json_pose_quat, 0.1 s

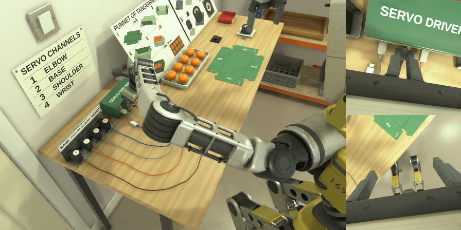R 456 -68 280, 0 0 -100, 0 -100 0, 110. L 558 437 42, 33 24 -91, 59 -81 0, 13. Base. Camera -167 590 711, 63 -29 -72, -45 -89 -4
{"right": {"position": [0.456, -0.068, 0.280], "rotation": [0.000, -1.000, 0.000, -0.001], "gripper": 0.110}, "left": {"position": [0.558, 0.437, 0.042], "rotation": [0.067, -0.929, -0.304, -0.199], "gripper": 0.013}, "base": [0.000, 0.000, 0.000]}

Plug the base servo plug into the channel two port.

{"right": {"position": [0.457, -0.067, 0.280], "rotation": [0.000, -1.000, 0.000, 0.000]}, "left": {"position": [0.566, 0.444, 0.042], "rotation": [0.068, -0.927, -0.304, -0.208], "gripper": 0.000}}
